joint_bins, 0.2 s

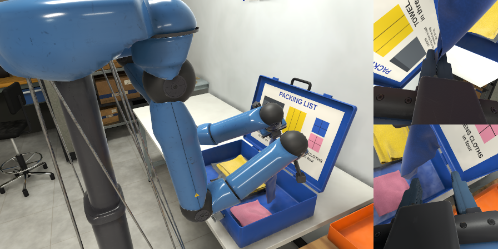R joints 7 1 119 36 -89 -77, 523 -136 313, 49 54 -69, 87 -30 39, 49. L joints -42 26 90 -50 -107 -77, 558 3 344, 49 54 -68, -87 30 -39, 6. Torso joints 836. Base. Camera -83 -733 850, 32 84 -43, 92 -38 -7

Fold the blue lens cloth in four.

128 128 128 128 128 128 133 128 128 128 128 128 128 12 128 128 128 128
